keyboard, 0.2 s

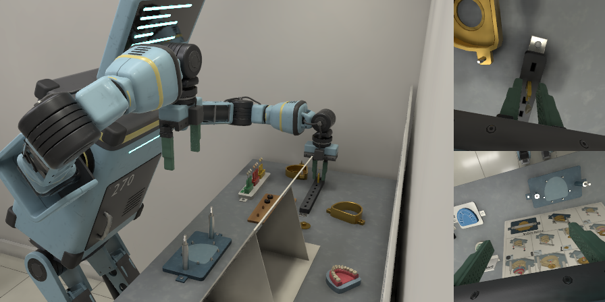R -95 358 941, 0 100 0, 39 0 92, 110. L 334 652 1503, 0 100 1, 93 0 -38, 22. Base. Camera 693, 0 35 94, 100 0 0

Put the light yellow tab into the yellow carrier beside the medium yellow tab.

L> x21
